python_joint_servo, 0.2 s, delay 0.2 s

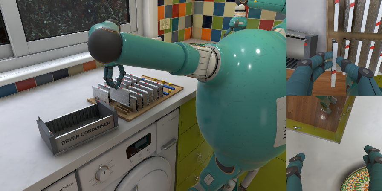R joints 72 104 -36 125 -63 99 -166, 311 -348 201, 1 1 -100, 84 54 1, 126, tips 0 -75 146, 12 74 147, -12 74 147. L joints 95 113 -78 125 -72 86 -42, 317 409 137, 0 0 -100, 27 -96 0, 5, tips 0 12 145, 12 -10 147, -12 -10 147. Torso joints 476. Base. Camera -514 767 525, 77 -46 -45, -52 -85 -3
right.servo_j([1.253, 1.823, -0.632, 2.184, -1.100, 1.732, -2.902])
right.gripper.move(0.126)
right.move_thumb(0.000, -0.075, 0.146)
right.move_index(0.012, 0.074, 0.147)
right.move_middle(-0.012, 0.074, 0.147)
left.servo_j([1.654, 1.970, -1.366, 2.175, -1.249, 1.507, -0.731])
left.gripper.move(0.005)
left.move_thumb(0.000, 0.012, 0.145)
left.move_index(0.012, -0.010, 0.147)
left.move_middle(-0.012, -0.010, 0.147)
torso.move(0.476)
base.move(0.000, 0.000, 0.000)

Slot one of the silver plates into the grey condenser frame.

right.servo_j([1.252, 1.821, -0.634, 2.184, -1.101, 1.732, -2.901])
left.servo_j([1.705, 2.073, -1.336, 2.006, -1.201, 1.664, -1.005])
left.gripper.move(0.000)
left.move_thumb(0.000, -0.001, 0.139)
left.move_index(0.012, 0.000, 0.143)
left.move_middle(-0.012, 0.000, 0.143)
